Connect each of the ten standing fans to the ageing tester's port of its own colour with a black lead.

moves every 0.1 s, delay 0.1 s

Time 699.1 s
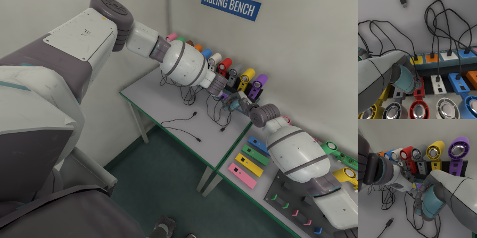C555 R561661388437571531544499590000t524545633i528561634m509556579e619622237 L559653426534511593487402516000t522453653i525433655m509444579e450555374

L504499506499500498500
L504500506504501505500
L505500506502501502500
L505499506496500495500
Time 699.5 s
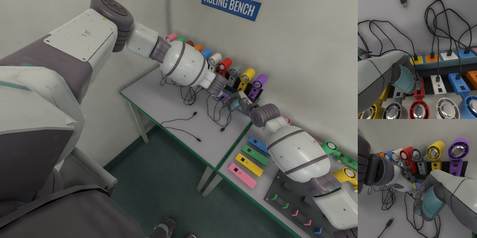C555 R561661388437571531544499590000t524545633i528561634m509556579e619622237 L559654426535511593487402516000t522453653i525433655m509444579e450555374

L504499507499500498500
L504500507504500505500
L505500506504500505500
L505499506499500499500
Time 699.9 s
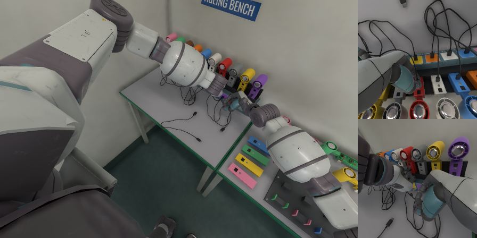C555 R561661388437571531544499590000t524545633i528561634m509556579e620622237 L559654427534510593487402515000t522453653i525433655m509444579e450556374

hold
hold
hold
hold
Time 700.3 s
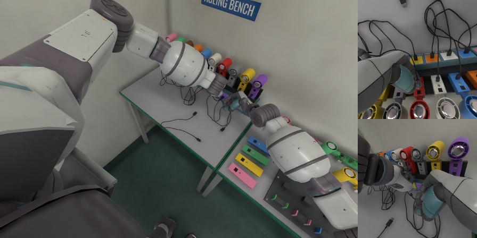C555 R561661388437571531544499590000t524545633i528561634m509556579e619622237 L559653427535511593485403517000t522453653i525433655m509444579e449556374

L503500505
L502500503
L501500501
L500500499
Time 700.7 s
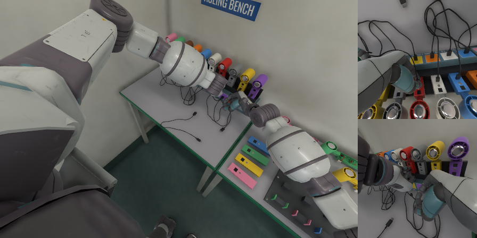C555 R561661388437571531544499590000t524545633i528561634m509556579e619622237 L558654426535511593485403517000t522453653i525433655m509444579e448556374

L499500498
L498500497
hold
hold
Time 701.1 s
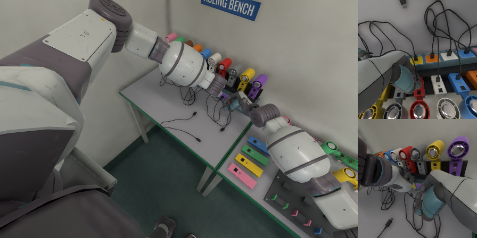C555 R560662387437571531544500590000t524545633i528561634m509556579e619622237 L558654425535511593485403517000t521453653i525433655m509444579e447556374

hold
L500500500t504472489i505528487
Lt503480493i504520492
L500500500t501493498i501507498
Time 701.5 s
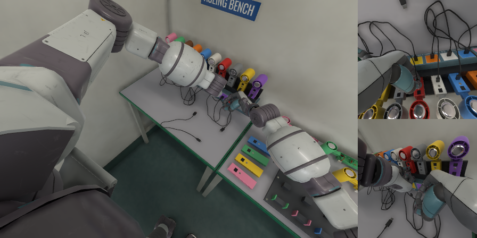C555 R561662387437571531544500590000t524545633i528561634m509556579e619622237 L558653426535511593485403517000t521454653i526433655m509444579e447556374

L500500500t500500499i499500500
Lt500501500i499500500
Li499500500
Lt500500499i499499499
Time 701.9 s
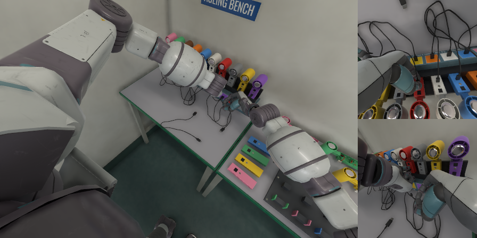C555 R560662387437571531544500590000t524545633i528561634m509556579e619622237 L558654426535511593485403517000t521456653i525431656m509444579e448556374

Lt500502499i499497499
Lt500506500i498492499m500501504
Lt500510500i498487499m500503505
Lt501506501i499491500m500501504
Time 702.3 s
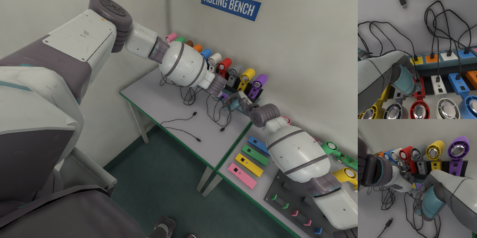C555 R561661388437571531544500590000t524545633i528561634m509556579e619622237 L558654426535511593485403517007t521462653i524423654m509445582e448556374

Lt500502501i499496501m500500509
hold
L500500499
L498496491m499500503e498495501
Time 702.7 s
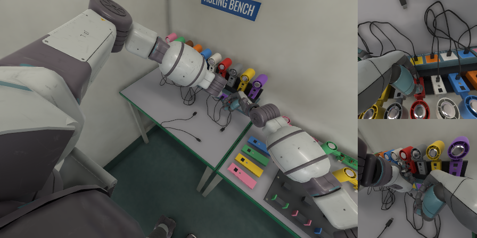C555 R561661388437571531544500590000t524545633i528561634m509556579e619622237 L558653425535511593485403517011t521464654i523421655m509446591e448556374

L495491480i499497500
L490481470i500499500
L484475466499498499500
L480473470494492494500i500501500
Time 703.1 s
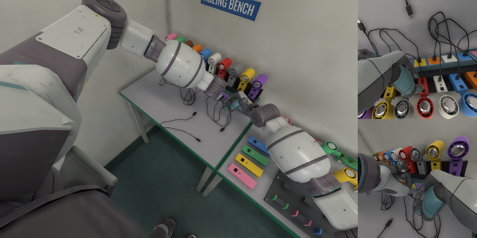C556 R560661387437571531544500590000t524545633i528561634m509556579e619622237 L554647414534512593485403518012t521464654i523419655m508446593e442552374

L477477476488484489500
L479486484484477485500e477499497
L483494490482474483500e482503497
L486499495481473482500e483506496
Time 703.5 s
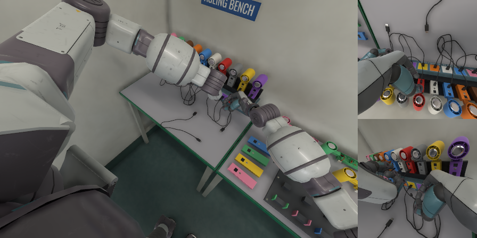C555 R561661388437571531544499590000t524545633i528561634m509556579e619622237 L546641408515524596465411528011t521464654i523420655m508446593e434550373

L486501496481473482500e481508496
L486501497481474482500e480508495
R499500499 L485503497481474482500e479508495
R498493498500501500500 L486502499482474482500e477507493
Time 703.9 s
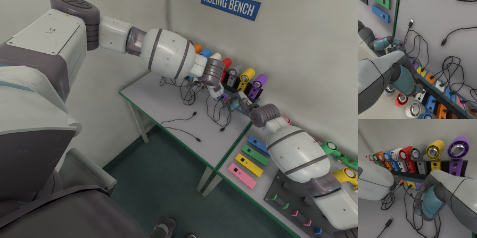C555 R560661387437571531544500590000t524545633i528561634m509556579e619622236 L538642405487551585430435528011t521464654i523420655m508446593e424554371

R495488495500503500500 L486503500481474482500e477507493
R492481492500505500500 L486503500481474482500e475507492
R489478490500506500500 L484505500481474482500e474507491
R487470491500508500500 L484504501482474482500
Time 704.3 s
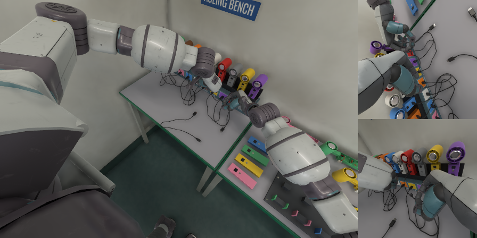C555 R558655384439571535549500587000t524545633i528561634m509556579e617625233 L531645403475576560409461511011t521464654i523420655m508446593e415557367

R485466492500509500500 L485504502482474482500
R483468492500510500500 L485508501481474482500
R483467494500510500500e484511504 L485507501481474482500
R483466497500510500500e483509511 L485507501481474481500
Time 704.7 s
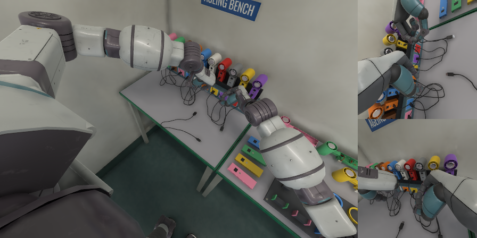C555 R552641382444570543561500580000t524545633i528561634m509556579e611630233 L526648403480594528403485482011t521464654i523420655m508446593e404560363

R482466500500510500500e481508516 L486508500482474482500
R480469502500511500500e477508520 L486511499482474482500
R480470505500511500500 L488510499482474482500
R483474507500509500500 L491512499482475482500
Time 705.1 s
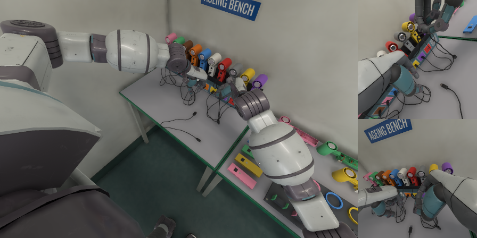C555 R545627383451570552572500569000t524545633i528561634m509556579e602633240 L521652401500600499414500449011t521464654i523420655m508446593e394563357

R486481507499507500500 L495515497482476483500
R490487506499505499500 L502516496485479485500
R493491504500504499500 L508515495488483488500
R497495502 L512513495493489493500e504510499
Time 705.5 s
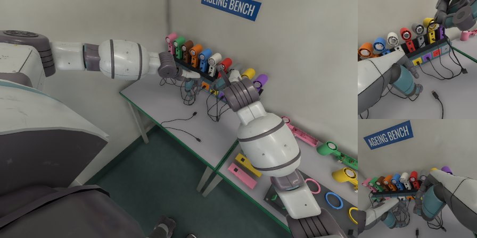C556 R541621385455571555577500563000t524545633i528561634m509556579e596634247 L523657399524595481433502426011t521464654i523420655m508446593e390568353

L513509496497495496500
L509503498
hold
L500500500500500500500
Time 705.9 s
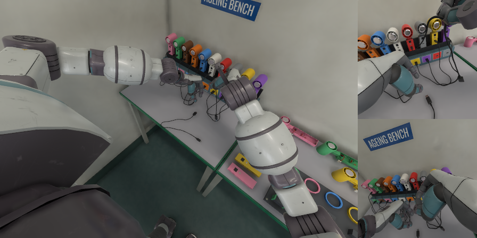C555 R541621385456571555578499563000t524545633i528561634m509556579e595634248 L526660398528594479437502423011t521464654i523420655m508446593e392570354

hold
hold
hold
R494501502 L495500502
R487502505 L488500505
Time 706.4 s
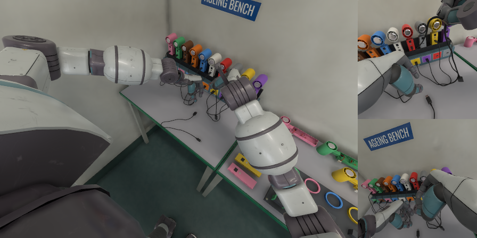C555 R541621386456571555578499563000t524545633i528561634m509556579e595634248 L526660398528594479437502423011t521464654i523420655m508446593e392570354

R479503508e488501512 L480501509
R475503510e486501515 L475501511
R472503513e482501517 L471502513
R472503514e479500518 L471501514
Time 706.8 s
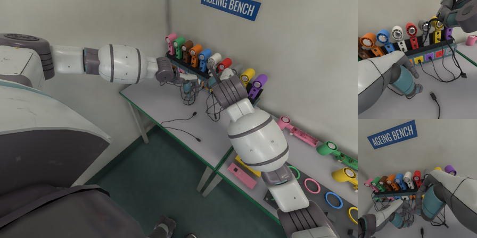C555 R532622389456571555578499563000t524545633i528561634m509556579e589634253 L518660401528594479437502423011t521464654i523420655m508446593e386567351

R474502513e480499516 L474501514
R479502511e484500513 L480501511
R486502508e489500509 L485502508
R491501505 L490502505
